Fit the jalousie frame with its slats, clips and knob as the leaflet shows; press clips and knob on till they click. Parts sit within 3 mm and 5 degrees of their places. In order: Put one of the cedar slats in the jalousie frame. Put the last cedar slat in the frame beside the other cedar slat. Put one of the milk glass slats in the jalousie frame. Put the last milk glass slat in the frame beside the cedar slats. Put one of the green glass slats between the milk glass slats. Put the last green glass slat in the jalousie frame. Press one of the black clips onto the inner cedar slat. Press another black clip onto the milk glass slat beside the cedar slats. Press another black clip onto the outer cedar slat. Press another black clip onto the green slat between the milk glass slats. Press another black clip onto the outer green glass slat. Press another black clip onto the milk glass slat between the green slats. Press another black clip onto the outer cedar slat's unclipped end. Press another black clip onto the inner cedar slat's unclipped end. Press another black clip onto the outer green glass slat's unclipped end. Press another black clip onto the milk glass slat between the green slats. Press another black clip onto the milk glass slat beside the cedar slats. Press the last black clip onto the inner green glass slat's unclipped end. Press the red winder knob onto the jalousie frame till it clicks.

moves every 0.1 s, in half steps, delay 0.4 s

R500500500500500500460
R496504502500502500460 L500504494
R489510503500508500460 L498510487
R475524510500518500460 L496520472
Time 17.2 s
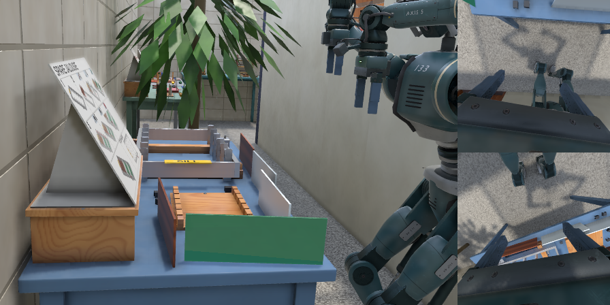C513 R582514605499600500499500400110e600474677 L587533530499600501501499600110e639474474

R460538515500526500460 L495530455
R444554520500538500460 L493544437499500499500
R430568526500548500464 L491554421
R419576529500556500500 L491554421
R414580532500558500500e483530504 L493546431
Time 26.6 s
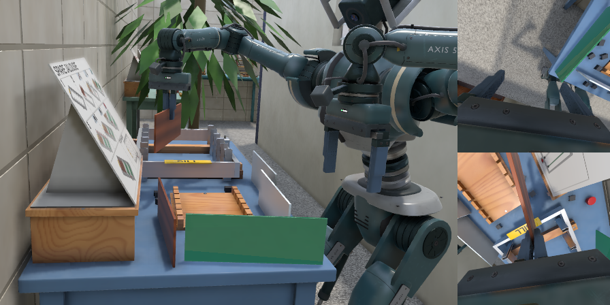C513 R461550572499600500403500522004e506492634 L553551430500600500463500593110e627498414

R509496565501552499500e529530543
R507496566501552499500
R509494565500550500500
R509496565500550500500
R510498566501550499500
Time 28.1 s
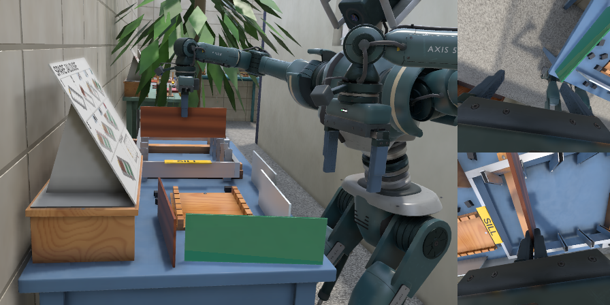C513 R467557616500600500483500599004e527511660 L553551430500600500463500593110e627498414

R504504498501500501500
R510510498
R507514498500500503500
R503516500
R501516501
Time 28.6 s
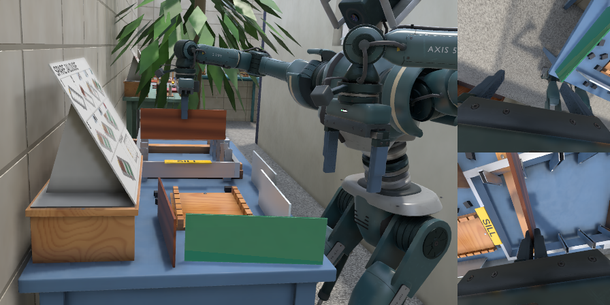C513 R467557616500600500484500599004e527512660 L553551430500600500463500593110e627498414

R500512500
R500506500
hold
R500500500
hold
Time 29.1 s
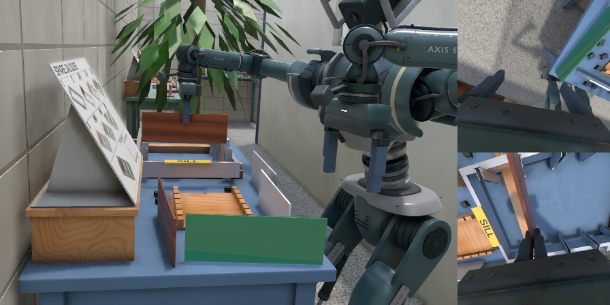C513 R468561616498600500484500599004e528513661 L553551430500600499463500593110e627498414

R500502500
R500512500
R500526500
R500544500
R500560500
R500568500
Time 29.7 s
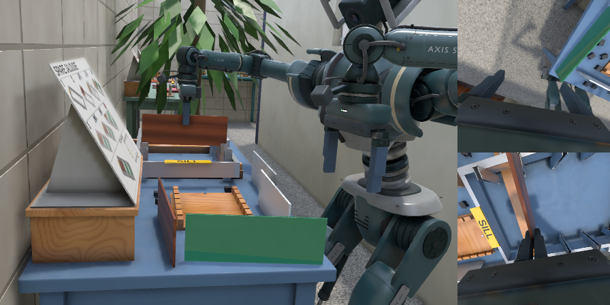C513 R468562616498600500484500599004e528513661 L553551430500600500463500593110e627498414

R500568500
R501554499
R500540500
R500528500
R500518500
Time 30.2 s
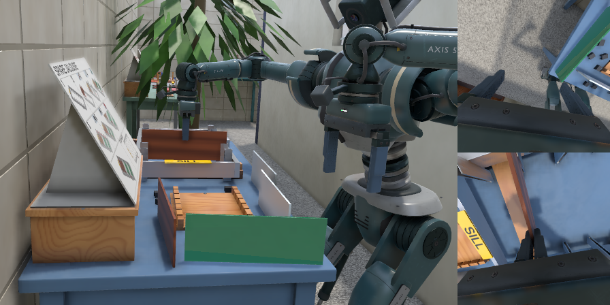C513 R468577616499600500484500599004e528515661 L553551430500600499463500593110e627498414

R500508500
R500504500
hold
hold
R500502500500500500510
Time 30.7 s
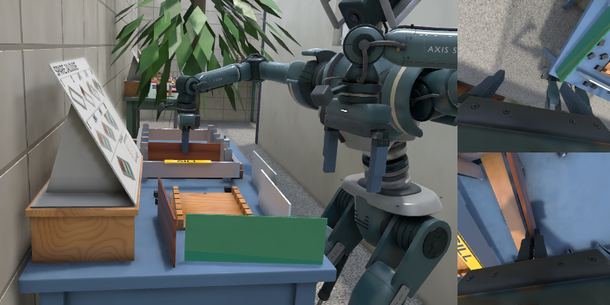C513 R468585616499600500484499599004e527516660 L553551430500600500463500593110e627498414

R499500501500500500516
R497498500
hold
hold
R500498500
R503488500
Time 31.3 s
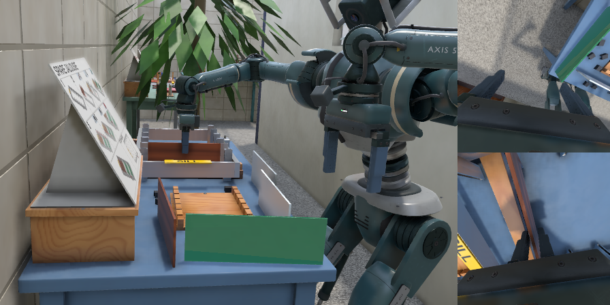C513 R468585616499600500484499599020e527516660 L553551430500600500463500593110e627498414

R503474500
R501448496500502500500
R499424486501506499514
R499418456500516497500
R499428424500528494500e452470467
R499460394500540492500e432462446
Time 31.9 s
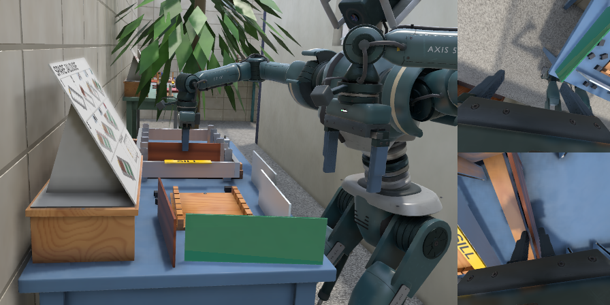C513 R468581616499600500484500599020e528516661 L553551430500600500463500593110e627498414

R500492373499548489500
R498504363498552490500
R499510361498554490500
R498512363497554492500
R498512363494554492500e443478405
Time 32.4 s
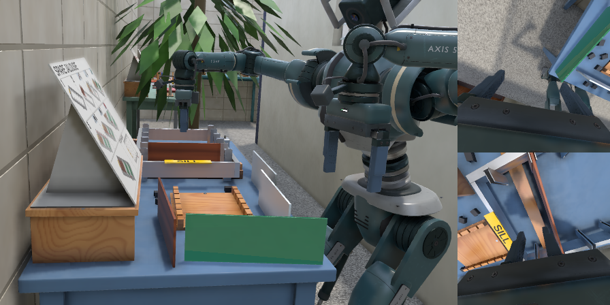C513 R468565597503600500508500600034e515507650 L553551430500600499463500593110e627498414

R498510363493552493500
R497510361493554493500
R497512361493554493500
R495512360491552495500
R494510362491552495500
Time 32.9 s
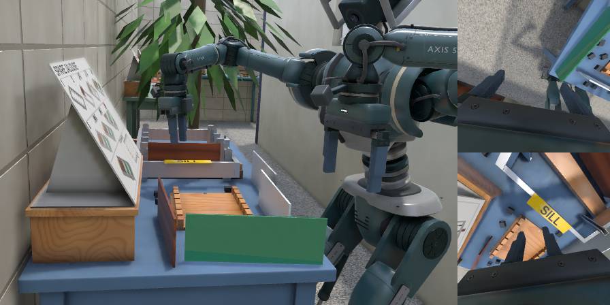C513 R467567560510599494554500584034e498501625 L553551430500600499463501593110e627498414

R492510366491552498500
R493508386491544498500
R493506407493536499500
R493506437494526500500
R495504461496516502500
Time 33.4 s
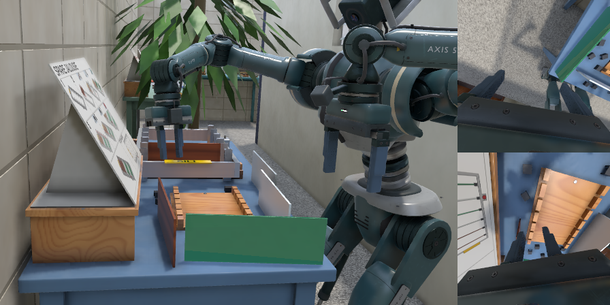C513 R467570526511598484585500553034e491502602 L553551430500600499463501593110e627498414

R496502483
hold
hold
R500500500
R500500497
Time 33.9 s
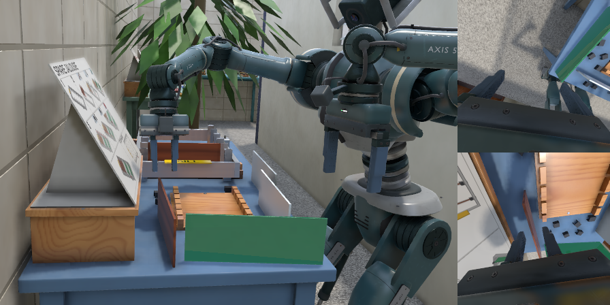C513 R466571503506597476597501526034e491504585 L553551430500600499463500593110e627498414

R502504489
R506508476
R511514453
R513520433
R515526421499500499500
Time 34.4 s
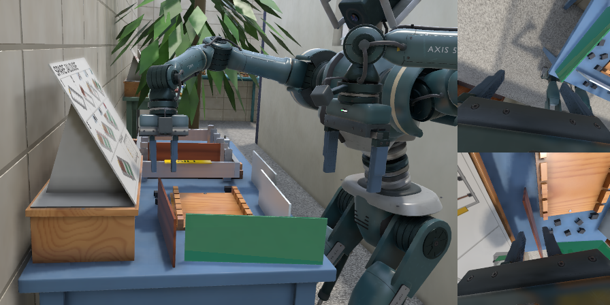C513 R466572503506597476597501526034e491504585 L553551430500600499463500593110e627498414

R515530424
R510538447
R504546474
R501542493
R500530500499500501466
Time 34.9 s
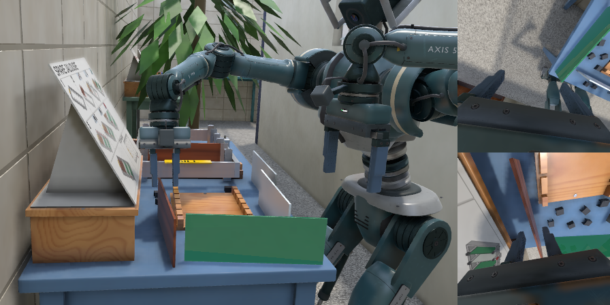C513 R469578485507597475597500526034e494510567 L553551430500600499463500593110e627498414

R500514500
hold
hold
hold
hold
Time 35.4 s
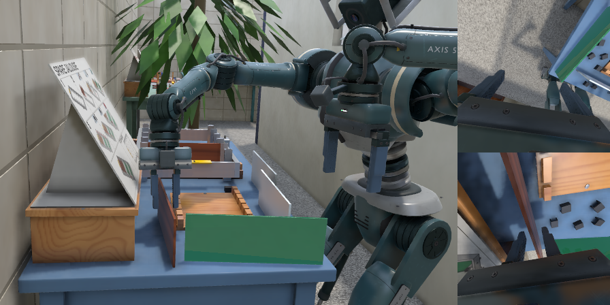C513 R470586482506597475597501526023e495516563 L553551430500600499463500593110e627498414

hold
hold
R500486500
R500470500
R500446500
R500424500
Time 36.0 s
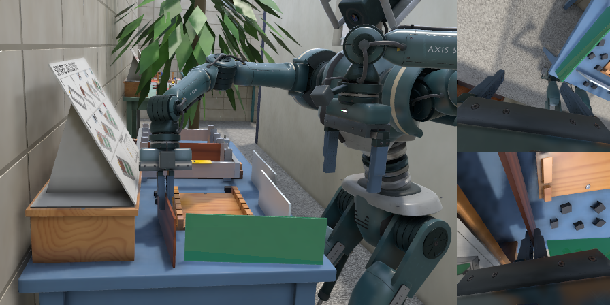C513 R470587482506597475597501526004e495516563 L553551430500600500463500593110e627498414

R500412500
R500410500
R499408499
R499410504
R501418520500492500500
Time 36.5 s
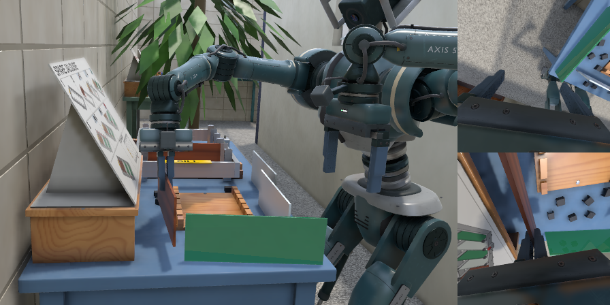C513 R470571482506597475597501526004e495507565 L553551430500600500463500593110e627498414

R499428545500482500500
R501456582501468499500e488470573
R502482613501458499500
R503500627500452500500
R502502632500448500500
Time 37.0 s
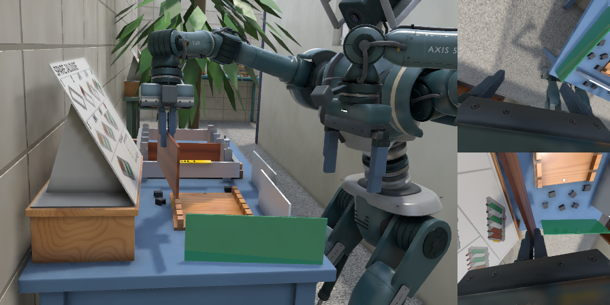C513 R470550485507597475595501530004e496498567 L553551430500600500463500593110e627498414

R502504632501448499500
R502504632501450499500
R502504632501450499500
R500504633501448499500
R500504633501448499500
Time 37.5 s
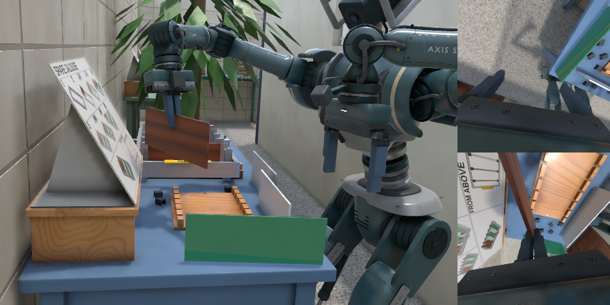C513 R470546516516597480576501565004e493495593 L553551430500600500463500593110e627498414

R500504633501448499500e528512585
R499504635500448500500e532510581
R499504635500448500500
R500504633503450500500
R499508629503452500500
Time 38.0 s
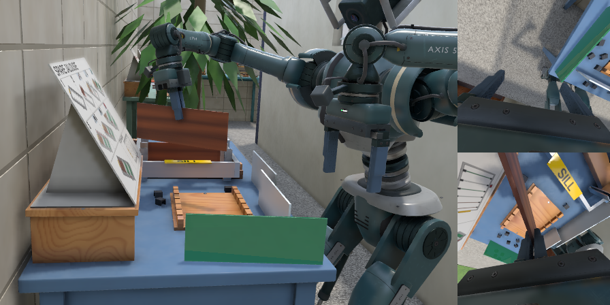C513 R471547554524597491534500594004e497500623 L553551430500600500463500593110e627498414

R498526603501460499500
R498544574501470499500
R499546540501484501500
R501534514
R500518503
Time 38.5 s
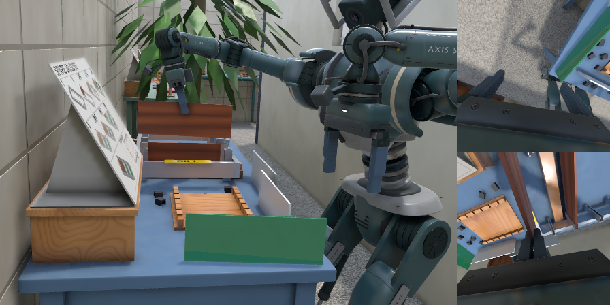C513 R471550588526597502491500600004e507505641 L553551430500600500463500593110e627498414

R500506500
hold
R500500500
hold
R503506503
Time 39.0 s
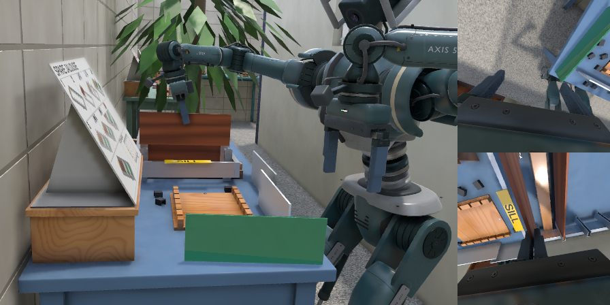C513 R471557593525597505483500599004e509508644 L553551430500600500463500593110e627498414

R507512504
R507516504499500499500
R504516501
R503516500
R500512500
R500506500
hold
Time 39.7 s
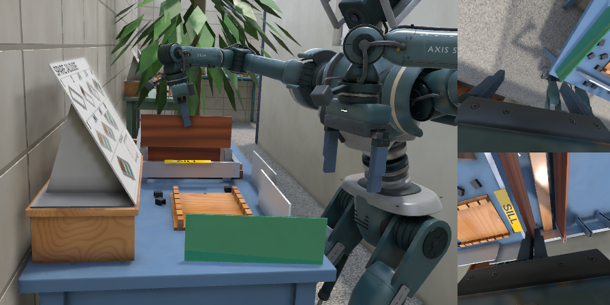C513 R472560594525597504484500599004e510509646 L553551430500600499463500593110e627498414

R500500500
hold
R499502499
R500512500
R500526500
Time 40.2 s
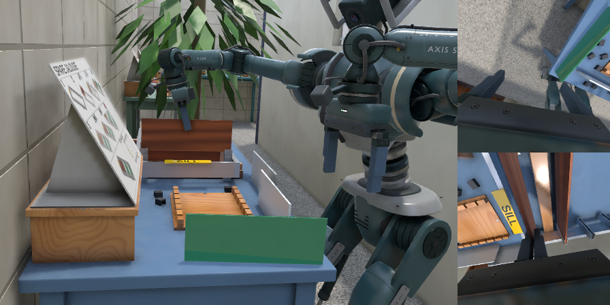C513 R472562594526597504484500599004e510510646 L553551430500600500463500593110e627498414

R500546500
R500560500e496506496
R501568499e494508495
R501566499e493514493
R500556500e494516495
R500540500e496512496
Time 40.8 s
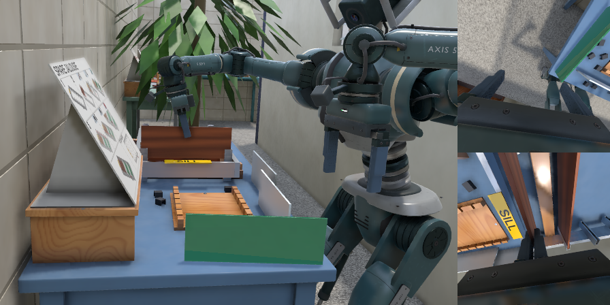C513 R472570594526597504483500599004e509511646 L553551430500600499463500593110e627498414

R500526500e496508496
R500518500e496504496
R500510500e497502497
Re499502499
hold
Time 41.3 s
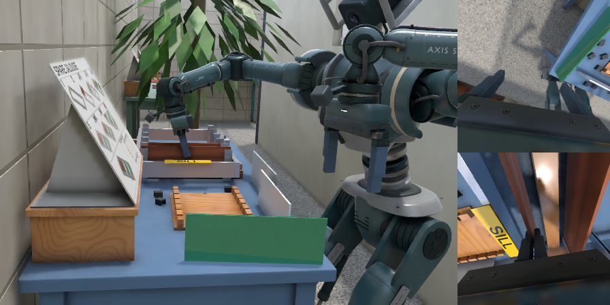C513 R472585594526597504483500599004e508515644 L553551430500600499463500593110e627498414

hold
R500502500500500500510
R500500500500500500516
hold
hold
